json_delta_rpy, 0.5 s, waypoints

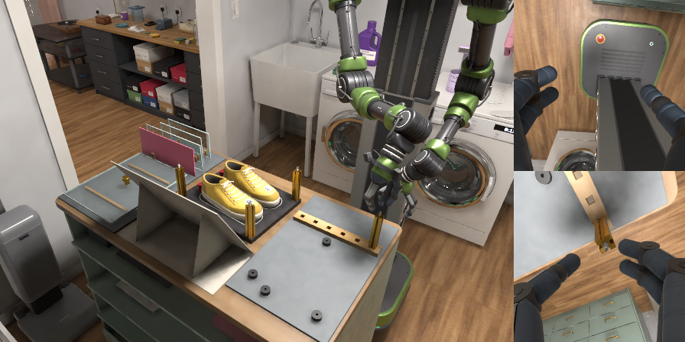R 496 164 1059, -3 1 -100, -93 37 3, 39, tips 0 -28 146, 12 27 146, -12 28 146. L 186 142 827, 0 0 -100, 0 -100 0, 83, tips 0 51 145, 12 -49 147, -12 -50 146. Base. Camera 1411 401 1748, -67 -49 -55, -59 81 0

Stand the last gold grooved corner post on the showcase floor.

{"right": {"position": {"x": -5.1, "y": 8.7, "z": -85.4}, "rotation": {"roll": 0.4, "pitch": 0.2, "yaw": 0.6}, "thumb": {"thumb_x": 0.0, "thumb_y": -0.1, "thumb_z": 0.0}, "index": {"index_x": 0.0, "index_y": 0.3, "index_z": 0.1}, "middle": {"middle_x": 0.0, "middle_y": 0.4, "middle_z": 0.0}}, "left": {"position": {"x": 0.1, "y": -0.2, "z": 0.0}, "thumb": {"thumb_x": 0.0, "thumb_y": 0.3, "thumb_z": 0.0}, "index": {"index_x": 0.0, "index_y": 0.1, "index_z": -0.1}, "middle": {"middle_x": 0.0, "middle_y": -0.1, "middle_z": -0.2}}, "base": {"forward": -0.1, "left": 0.0, "turn_left": 0.0}}
